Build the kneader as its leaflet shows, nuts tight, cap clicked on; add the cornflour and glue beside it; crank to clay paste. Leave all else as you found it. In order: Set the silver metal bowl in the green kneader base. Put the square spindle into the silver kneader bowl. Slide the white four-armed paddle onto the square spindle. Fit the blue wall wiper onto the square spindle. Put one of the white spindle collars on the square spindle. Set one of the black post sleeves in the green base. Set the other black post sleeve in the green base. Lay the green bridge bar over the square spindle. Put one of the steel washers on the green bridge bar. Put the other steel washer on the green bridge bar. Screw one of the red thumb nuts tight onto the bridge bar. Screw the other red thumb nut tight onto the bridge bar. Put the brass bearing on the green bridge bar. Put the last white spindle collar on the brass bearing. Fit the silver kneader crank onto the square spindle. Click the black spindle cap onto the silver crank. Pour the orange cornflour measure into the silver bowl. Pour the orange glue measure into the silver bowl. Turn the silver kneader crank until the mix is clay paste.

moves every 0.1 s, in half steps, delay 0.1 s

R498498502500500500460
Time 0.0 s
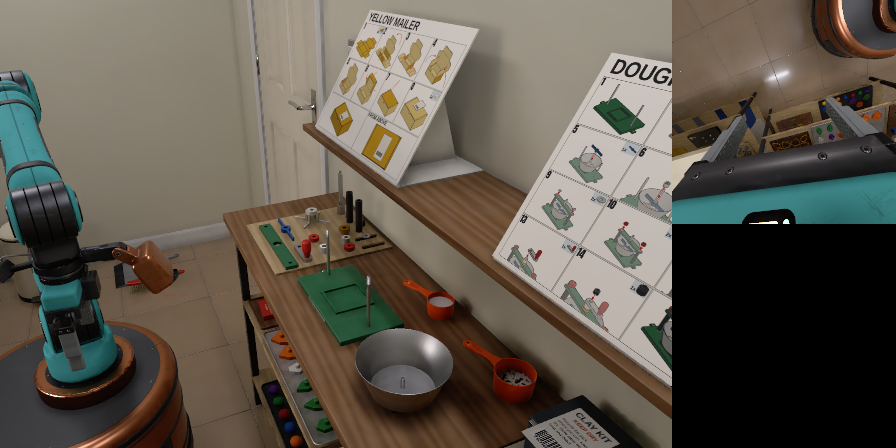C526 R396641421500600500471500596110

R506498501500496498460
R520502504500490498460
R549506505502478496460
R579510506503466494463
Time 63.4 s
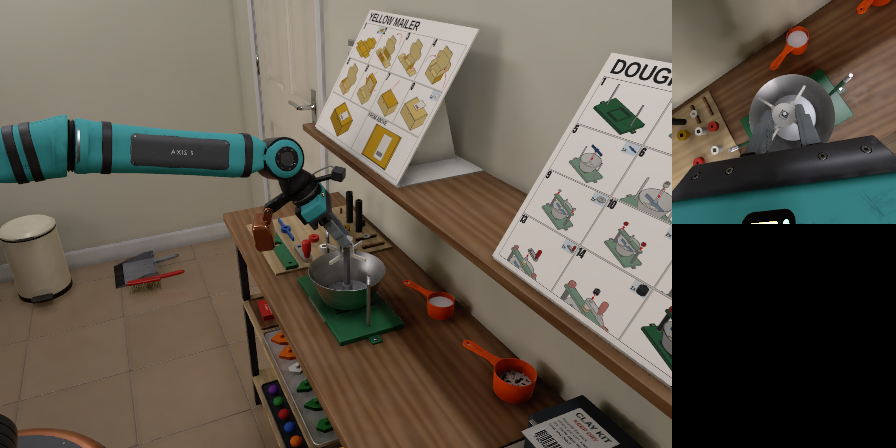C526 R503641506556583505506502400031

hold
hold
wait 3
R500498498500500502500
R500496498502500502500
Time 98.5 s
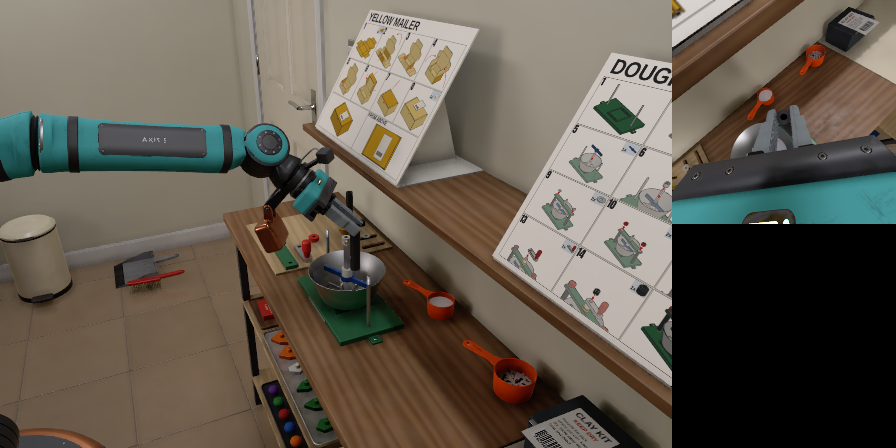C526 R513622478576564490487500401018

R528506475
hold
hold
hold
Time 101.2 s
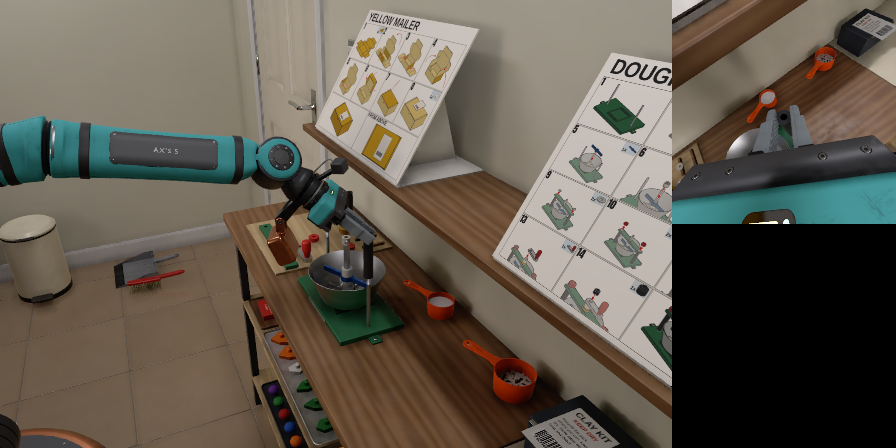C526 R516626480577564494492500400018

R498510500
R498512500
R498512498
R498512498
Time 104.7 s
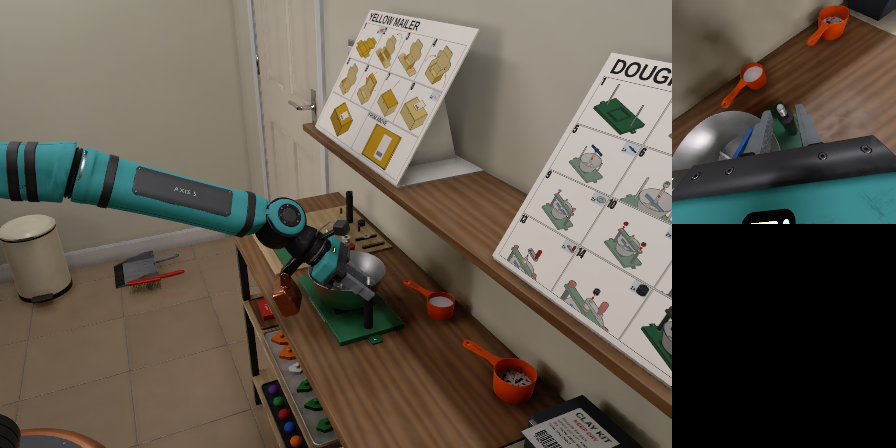C526 R516657480576564494492500400032

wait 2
R486486501
R470476505
R447460513
R430454525500502500508
R419462550500504504500
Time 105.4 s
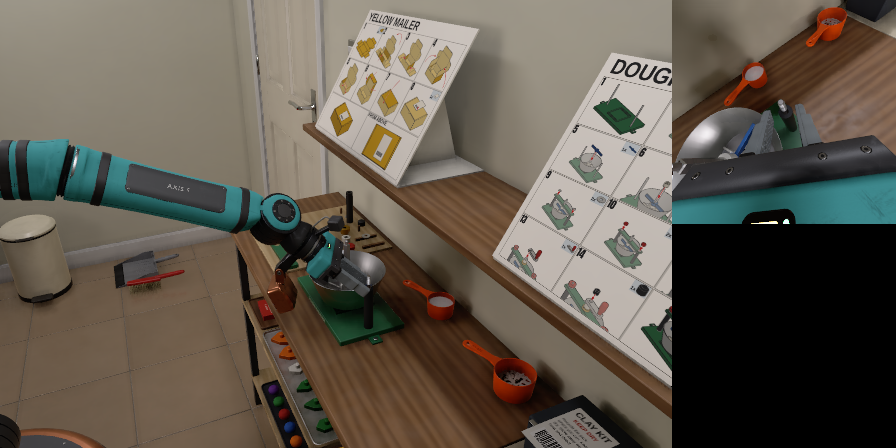C526 R511653481576564494492500400033

R415474577499504506500
R417488601499504506500
R425494616497504506500
R436500625496504504500
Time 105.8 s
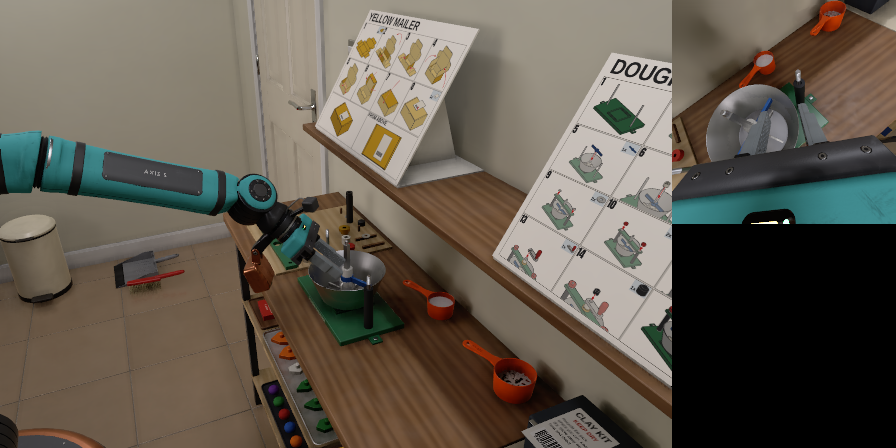C526 R497649493575566492490499401040

R446502630494504505500
R455506635
R461506636494502503500
R467504638
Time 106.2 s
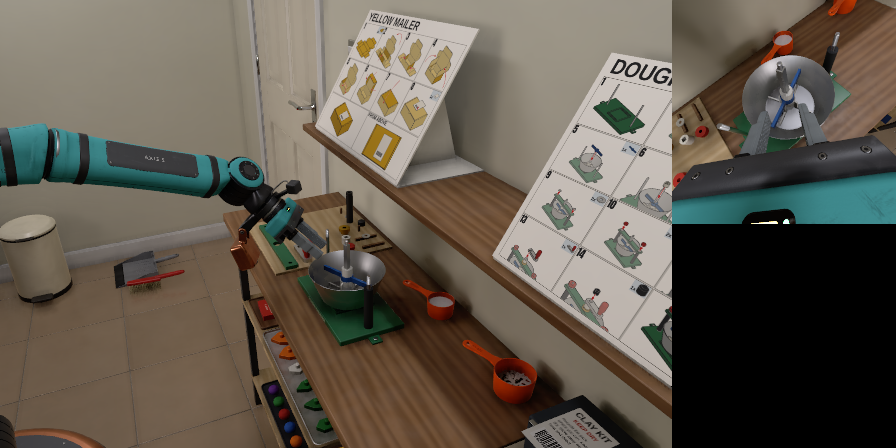C526 R488649514573568488488496401040

R473506639496502502500
R484504640
R492506641498500504500
R502504641501500508500
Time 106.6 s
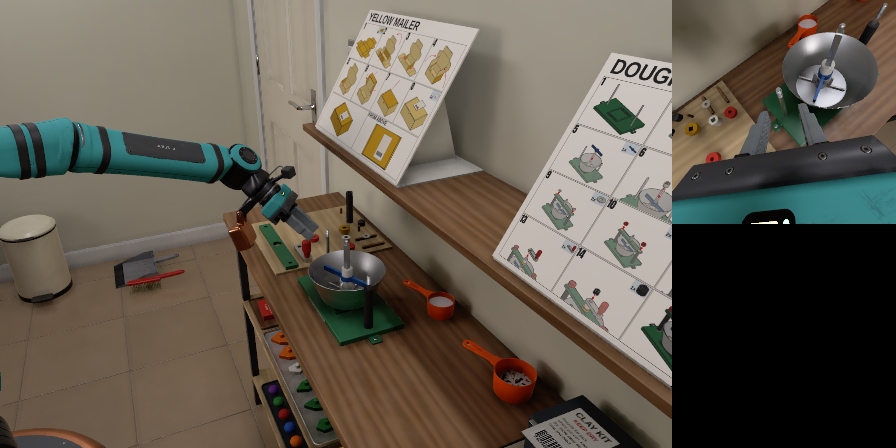C526 R484651538572568486486493401040

R510504640503500510500
R520502639505500510500
R528504640507498511500
R534502637507498511500
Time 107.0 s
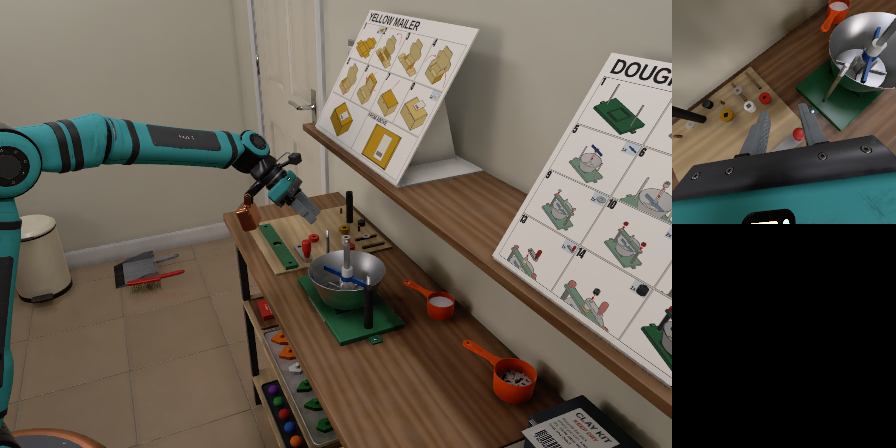C526 R485652561568572486486494401040

R536502637507498511500
R536502637509498511500
R535502635509498511500
R535502631509498511500
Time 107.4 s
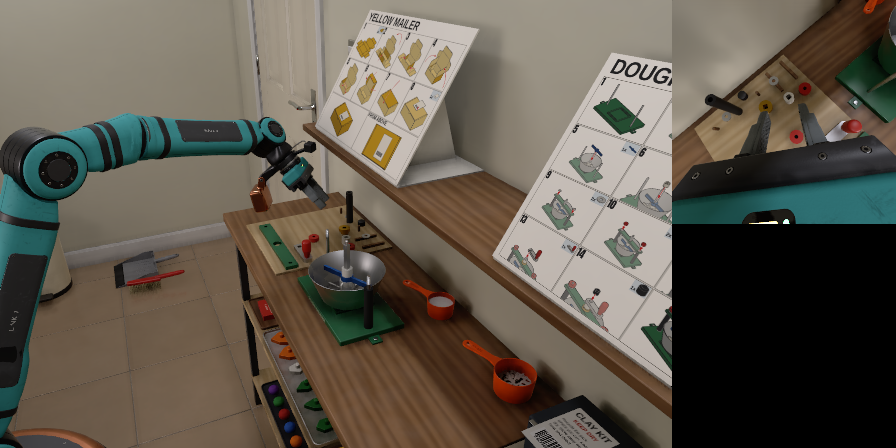C526 R491653584563577489487497401040

R532500621507498509500
R525500596505498508500
R519498568505500506500
R510496537
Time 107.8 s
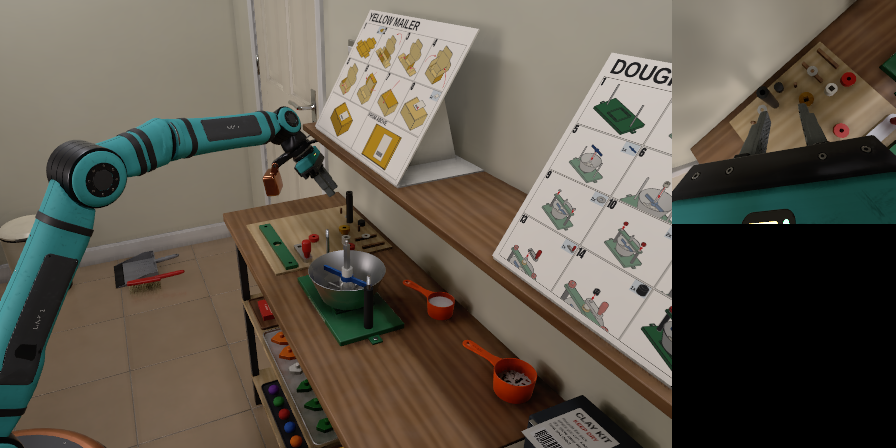C526 R496653604558581492488499401040

hold
hold
hold
hold
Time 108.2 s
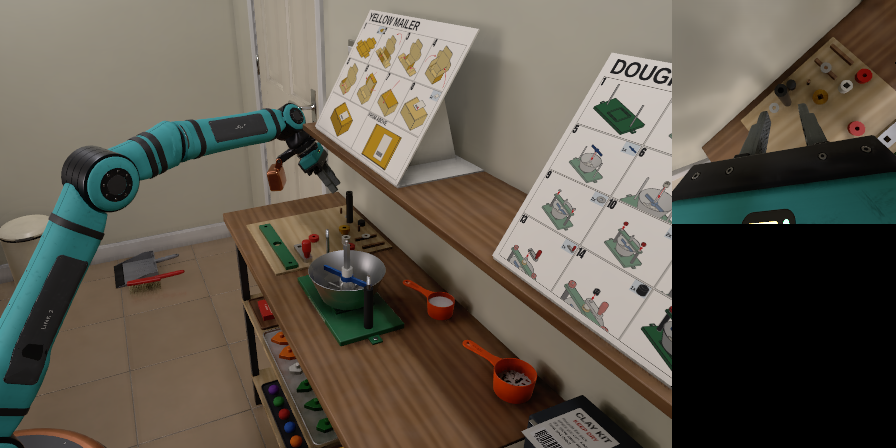C526 R496653607557582493488500401040

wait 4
R500496496
hold
hold
R502506496500498500500
R508518495
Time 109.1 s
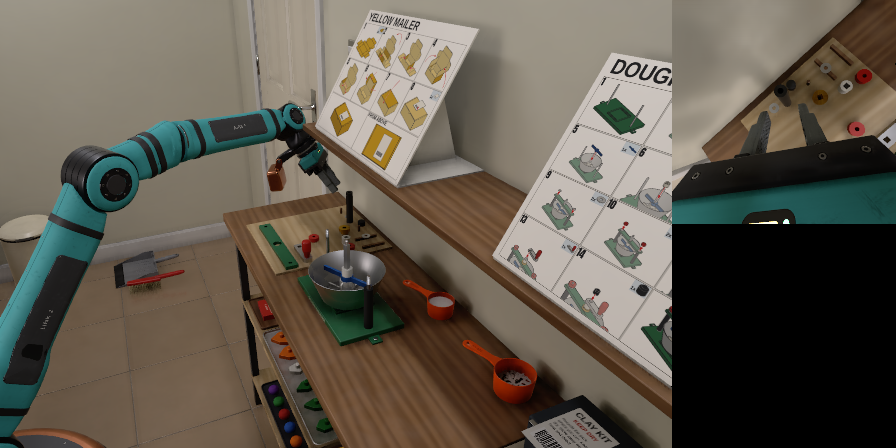C526 R497653607557582493488500401040

R523524494
R539522492
R547514491
R545508490
